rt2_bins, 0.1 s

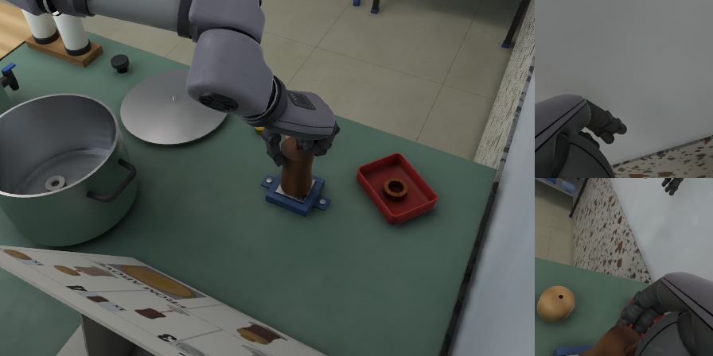R 371 -320 102, 0 0 -100, 81 58 0, 43, tips 15 18 124, 23 76 125, 5 75 125, -12 43 56, -28 39 51. L 637 -18 204, 0 0 -100, -100 0 0, 96, tips 15 12 123, 26 -105 124, 5 -106 125, -16 -106 122, -40 -102 103. Base. Camera 411 -810 644, -11 62 -78, 99 15 -2

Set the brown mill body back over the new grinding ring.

0 128 128 127 128 128 128 182 128 128 128 128 128 128 128 128 128 128 128 128 128 128 128 128 128 128 128 128 128 0 128 128 128 128 128 128 128 128 128 128 128 128 128 128 128 128 128 128
